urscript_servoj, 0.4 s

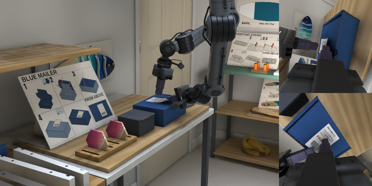R joints -10 2 -48 85 34 -65 -32, 285 -14 141, 18 1 -98, 72 -68 13, 0. L joints -8 18 -76 59 38 25 -55, 223 8 118, 71 -64 -31, -33 9 -94, 0. Torso joints 756. Base. Camera -61 1681 589, 24 -94 -25, -97 -25 -1
servoj([-0.1817, 0.0422, -0.8305, 1.4916, 0.5901, -1.1427, -0.5607]) # right
rq_move(255) # right
servoj([-0.1405, 0.3203, -1.3275, 1.0367, 0.6668, 0.4413, -0.9539]) # left
rq_move(254) # left
set_torso([0.756])
set_base([0.000, 0.000, 0.0000])

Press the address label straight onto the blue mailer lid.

servoj([-0.1834, 0.0367, -0.8227, 1.4780, 0.5799, -1.1306, -0.5578]) # right
rq_move(254) # right
servoj([-0.1425, 0.3231, -1.3282, 1.0402, 0.6680, 0.4400, -0.9548]) # left
rq_move(255) # left
